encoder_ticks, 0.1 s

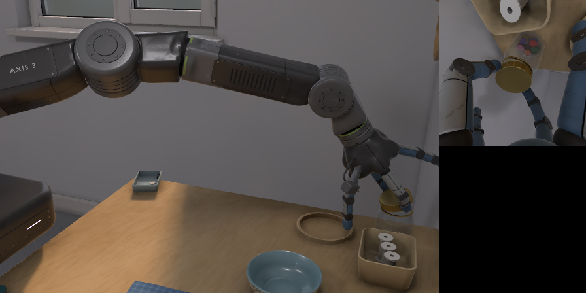R joints -42 72 -42 39 -129 -44 73, 743 387 836, 51 28 -81, -47 88 0, 54, tips 0 -35 146, 103 0 138, 0 35 146, -102 0 139. Camera 713 -430 1220, -34 87 -36, 93 37 0
1572,2864,1573,2497,576,1553,2874,54,0,-35,146,103,0,138,0,35,146,-102,0,139

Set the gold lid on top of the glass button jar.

1583,2883,1571,2466,576,1547,2886,39,0,-33,146,104,0,137,0,31,145,-103,0,137
